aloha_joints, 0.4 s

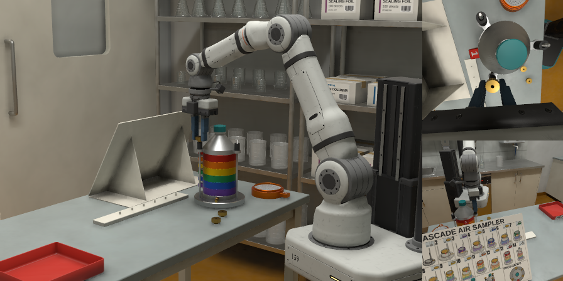R joints 79 24 88 0 68 83, 166 -544 220, 0 0 -100, -31 95 0, 26. Torso joints 430. Base. Camera 1144 1181 621, -50 -84 -20, -86 51 0
[1.380, 0.421, 1.542, 0.006, 1.181, 1.450, 0.23, 0.430, 0.000, 0.000, 0.000]

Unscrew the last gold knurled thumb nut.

[1.381, 0.415, 1.548, 0.009, 1.173, 0.467, 0.14, 0.430, 0.000, 0.000, 0.000]
